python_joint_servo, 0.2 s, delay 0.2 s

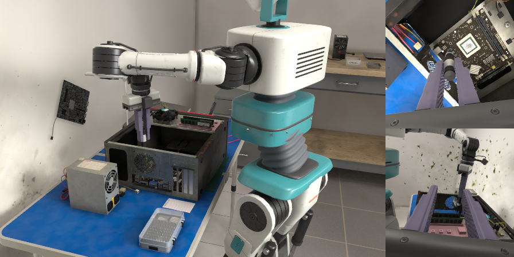R joints 73 57 -94 64 -2 96 -110, 448 -224 352, -23 97 1, 97 23 0, 42. L joints 97 50 -109 109 -90 75 52, 428 229 194, -1 -1 -100, -10 -99 1, 17. Torso joints 387. Base. Camera -555 1032 739, 63 -68 -38, -73 -68 1
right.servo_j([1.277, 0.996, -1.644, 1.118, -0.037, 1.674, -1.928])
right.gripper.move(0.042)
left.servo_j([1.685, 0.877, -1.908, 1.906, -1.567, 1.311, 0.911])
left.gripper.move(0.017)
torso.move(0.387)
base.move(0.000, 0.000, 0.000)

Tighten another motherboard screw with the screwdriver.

right.servo_j([1.283, 1.000, -1.642, 1.124, -0.037, 1.673, -1.922])
left.servo_j([1.673, 0.866, -1.961, 1.841, -1.583, 1.252, 0.792])
left.gripper.move(0.000)
torso.move(0.384)
